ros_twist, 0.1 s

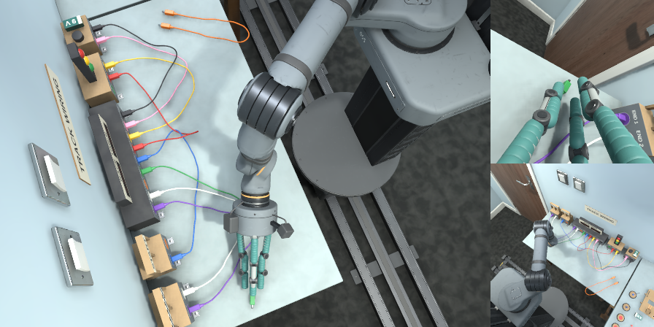R 561 362 43, 34 81 -47, 18 44 88, 26. Base. Camera 575 348 1078, -10 -25 -96, -93 37 0

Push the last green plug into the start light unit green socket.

twist: {linear: {x: 0.015, y: 0.041, z: -0.063}, angular: {x: 0.01, y: 0.01, z: -0.04}}
gripper: {position: 0.026}
cmd_vel: {linear: {x: 0.000, y: 0.000}, angular: {z: 0.00}}
